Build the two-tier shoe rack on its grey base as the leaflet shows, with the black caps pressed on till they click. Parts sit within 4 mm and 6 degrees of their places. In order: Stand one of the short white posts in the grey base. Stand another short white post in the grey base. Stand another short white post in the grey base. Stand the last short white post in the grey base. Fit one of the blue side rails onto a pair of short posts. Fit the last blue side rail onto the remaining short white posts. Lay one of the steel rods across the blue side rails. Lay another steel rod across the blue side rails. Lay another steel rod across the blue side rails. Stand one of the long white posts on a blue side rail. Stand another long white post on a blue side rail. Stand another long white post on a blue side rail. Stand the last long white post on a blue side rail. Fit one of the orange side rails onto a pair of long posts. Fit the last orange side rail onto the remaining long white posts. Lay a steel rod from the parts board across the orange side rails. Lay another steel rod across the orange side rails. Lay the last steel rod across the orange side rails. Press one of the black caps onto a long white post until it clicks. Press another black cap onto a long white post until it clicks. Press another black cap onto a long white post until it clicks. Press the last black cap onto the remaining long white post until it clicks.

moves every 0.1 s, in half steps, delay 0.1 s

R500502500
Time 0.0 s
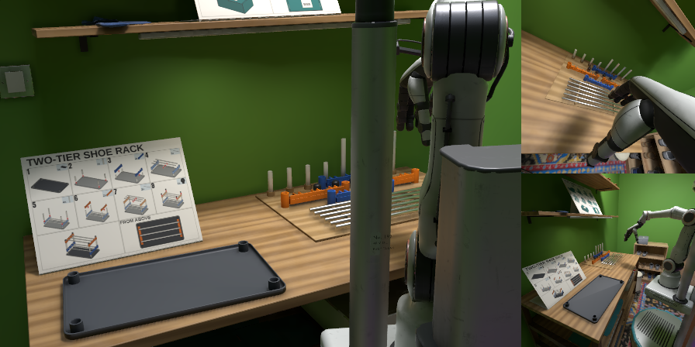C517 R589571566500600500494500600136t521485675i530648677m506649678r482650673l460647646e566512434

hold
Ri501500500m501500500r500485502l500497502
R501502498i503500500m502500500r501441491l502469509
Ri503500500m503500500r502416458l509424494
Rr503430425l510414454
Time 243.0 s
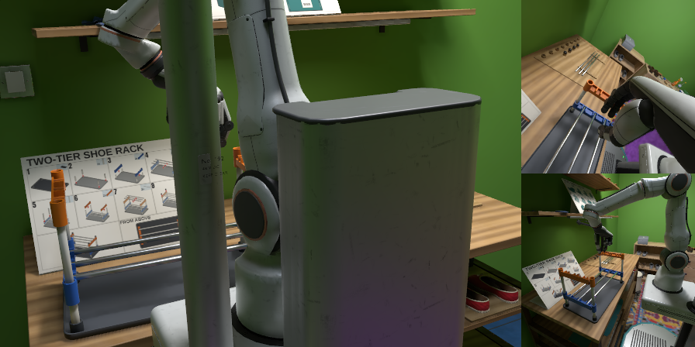C517 R467569544502600503594497535029t521541676i534591678m509592678r486557594l470555584e495478446

B500429500
B500431500
B500434499
B500435499
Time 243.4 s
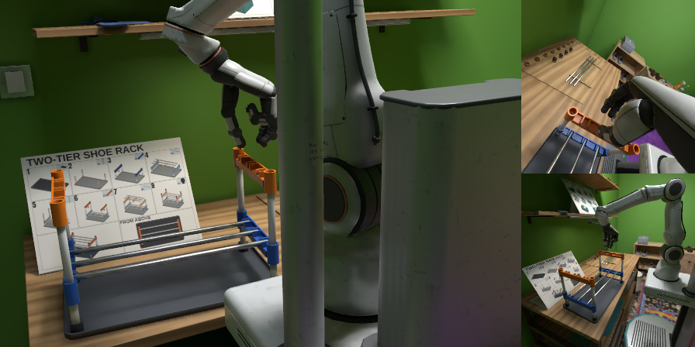C517 R495569556502600503594497535029t521541676i534592678m509592678r486557594l470555584e524478458

B501439500
B501444500
B500450499
B500455499
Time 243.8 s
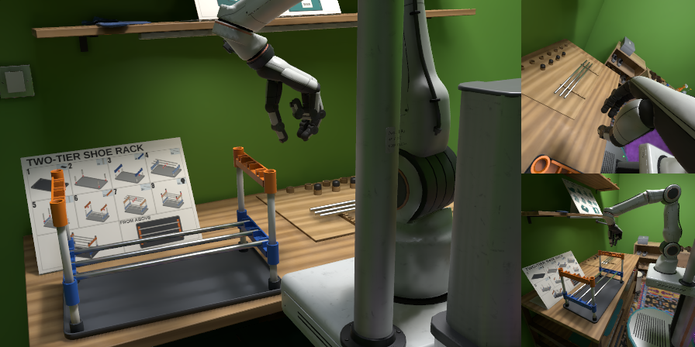C517 R517569566502600503594497535029t521541676i534592678m509592678r486557594l470555584e548478469

B500462500
B500468500
B500474500
B500481500
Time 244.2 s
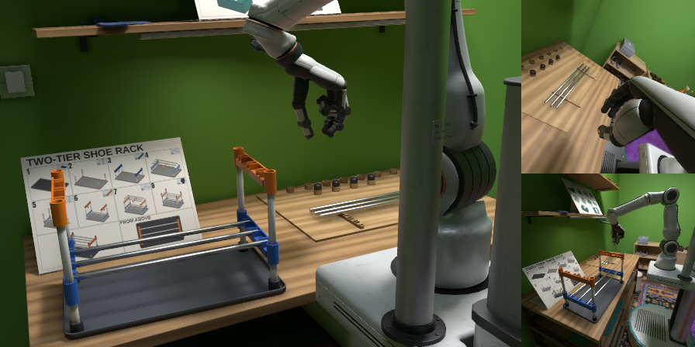C517 R533569573501600503594498535029t521541676i534592678m509592678r486557594l470555584e564478476

B500488500
hold
hold
hold
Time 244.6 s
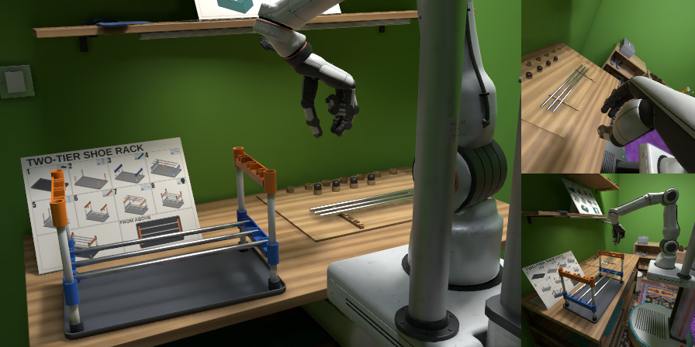C517 R538569575501600503594498535029t521541676i534592678m509592678r486557594l470555584e569478478

hold
hold
R515508513499490504500t500503500i500498500m500497500
R527514527498480506500t500505500i500496500m500495500
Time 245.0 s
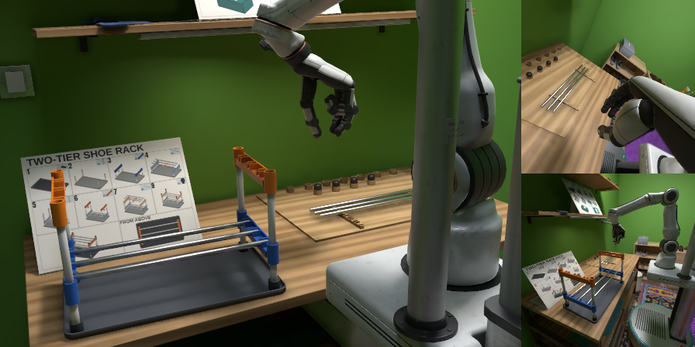C517 R538569575501600503593498536029t521541676i534591678m509592678r486557594l470555584e569478478

R537518536498472508500i500496500m500495500
R541522542497468510500t500504500i500496500m500496500
R545524543497466510500t501503499i499499499
R547524546499466510500t501511497i499495499m499495498r500501497l500501497
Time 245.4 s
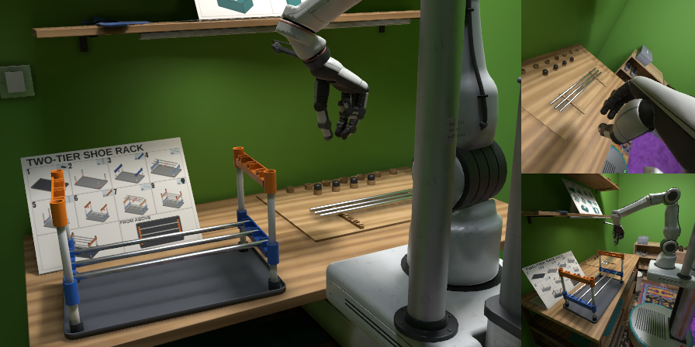C517 R545573583495600499584505554018t521547676i534587678m509586678r486557594l470555584e573478476

R547524546501466511500t500501500i499500500m500499500r499500500l500501500
R545526543501466509500t500506499i500497500m500496499r500500498l500500499
R544526541501466509500t501511497i499494499m500494498r500500496l501501496
R544528541501466509500t500498500i501501500m500501500r500500501l501499501
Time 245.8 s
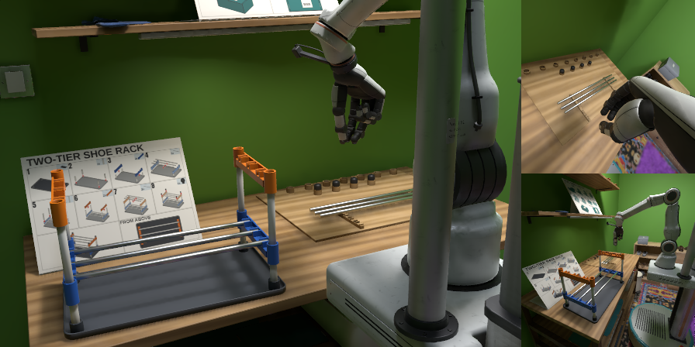C517 R554579593489599494566512574009t522553675i533584677m509582677r486557592l470556583e575477476

R546532541504466507500t499492502i501503501m500505501l500500502
R546534541506464508500r500500503
R544536541506466506500m500502501r500500501l500500501
R543538543509466505500
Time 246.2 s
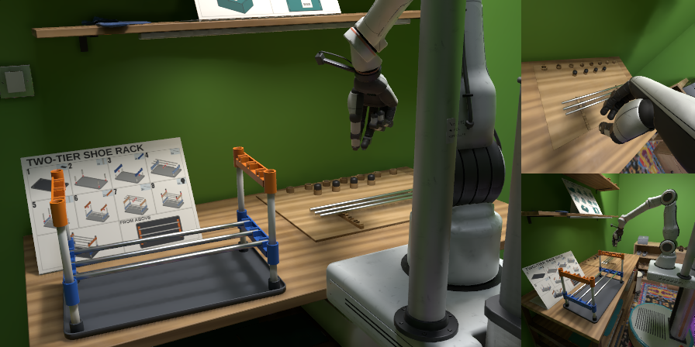C517 R563586602484598491544515589015t521549676i534585678m509585677r486557593l469556584e577478481

R541542542511466505500
R542544540511466504500
R538544539512470502500
R533542537513472500500
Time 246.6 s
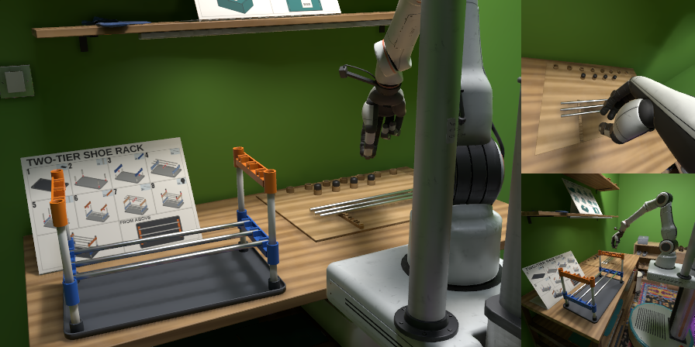C517 R570594610484598492522512597016t521548676i534585678m509585678r486557593l470555584e579480490

R531542537513474498500
R529544536511474497500
R529546536511474497500
R529546536514476496500
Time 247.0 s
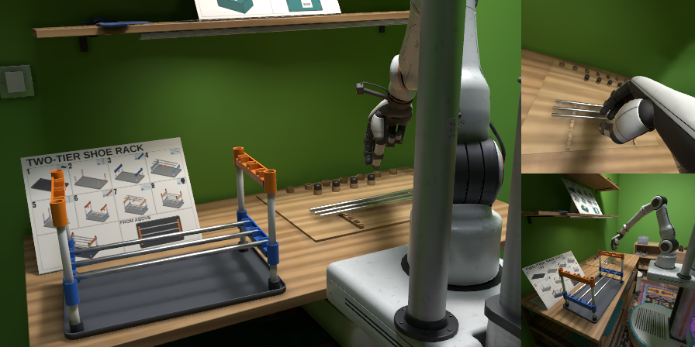C517 R577604619487599495499504600016t521548676i534585678m509585678r486557593l470555584e583484501

R527546535516476496500
R525548533516476495500
R524550532516478495500
R524552532516478495500
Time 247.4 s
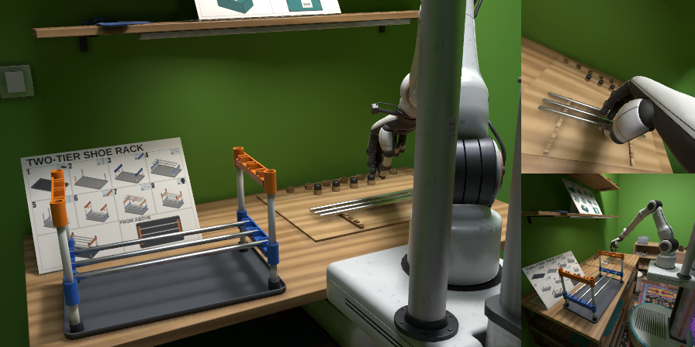C517 R582613626490600501482497598016t521548676i534585678m509585678r486557593l470555584e587490511

R524558530518476495500
R525562529518478495500
R518558522516486496500
R511550512511492497500
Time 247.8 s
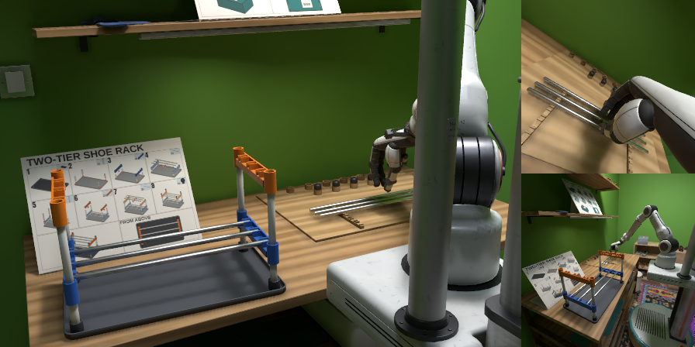C517 R588627634493599512464487592016t521548676i534585678m509585678r486557593l470555584e592498522

R503530503
hold
hold
hold
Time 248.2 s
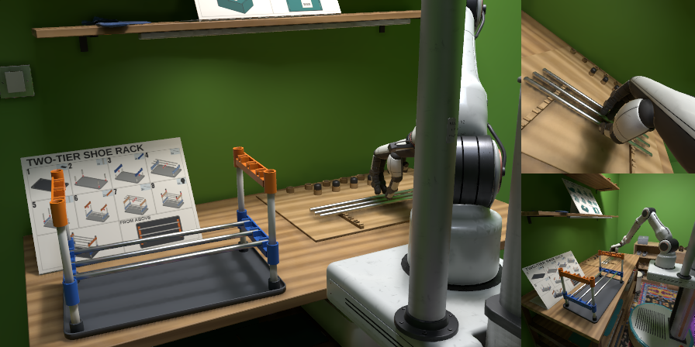C517 R588632635494599515462484591016t521548676i534585678m509585678r486557593l470555584e594502526

hold
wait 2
R497500497
hold
hold
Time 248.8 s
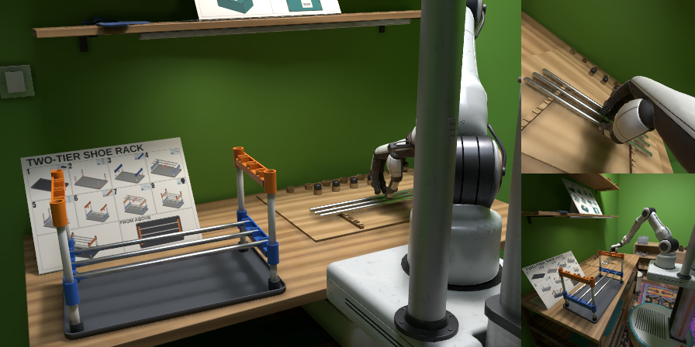C517 R588632635494599515462484591016t521548676i534585678m509585678r486557593l470555584e594502526

hold
R498522501
R497540503500498500500
R498548501
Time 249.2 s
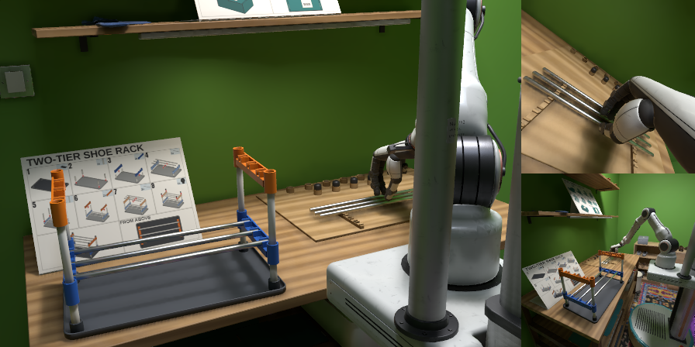C517 R588635636494599515462484591016t521548676i534585678m509585678r486557593l470555584e594503527

R500540500t500502500i500497500m500497500
R501526498t500505500i500495500m500495500
R499514498i500496500m500502501
Rt500501500i500495500
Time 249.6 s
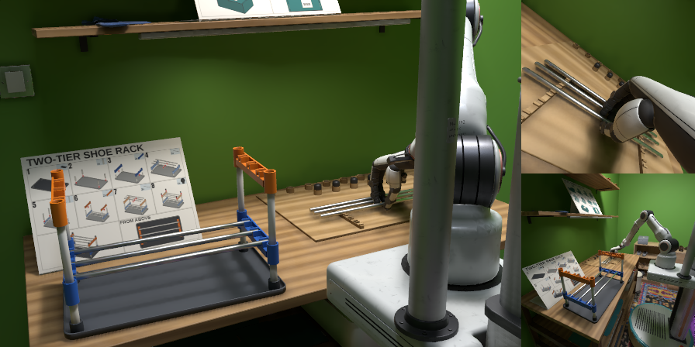C517 R588641636494599515461483591010t521550677i534582678m509580677r486557593l470555584e595507531

Rt500499500i500498500
Rt501508498i499496499m500497500r500500499l501500499
Rt502517494i498492496m500493498r500500496l501501496
Rt503525491i497488495m499490496
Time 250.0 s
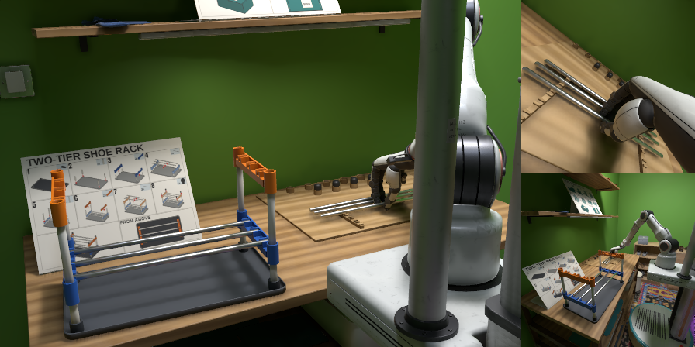C517 R588641636494599515461483591008t521551676i534580678m509580676r486557593l470555584e595507531

R499506498r500500496l501501496
R499488498r500500496l501501497
R499470498r500500496l501501497
R499458498r500501496l500501497
